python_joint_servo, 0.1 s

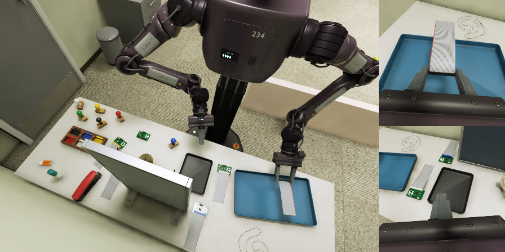R joints 33 46 -118 126 61 -47 -151, 311 -44 939, 68 33 -66, 44 -90 0, 0. L joints -49 50 -20 114 37 -23 -134, 325 359 871, 75 20 -63, 26 -97 0, 54. Torso joints 867. Base. Camera 697 20 1741, -48 -16 -87, -35 94 2
right.servo_j([0.585, 0.795, -2.054, 2.191, 1.065, -0.826, -2.635])
right.gripper.move(0.000)
left.servo_j([-0.848, 0.881, -0.344, 1.992, 0.651, -0.406, -2.341])
left.gripper.move(0.054)
torso.move(0.867)
base.move(0.000, 0.000, 0.000)

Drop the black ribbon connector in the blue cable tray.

right.servo_j([0.585, 0.794, -2.054, 2.190, 1.066, -0.827, -2.636])
left.servo_j([-0.848, 0.881, -0.343, 1.992, 0.651, -0.406, -2.340])
left.gripper.move(0.040)
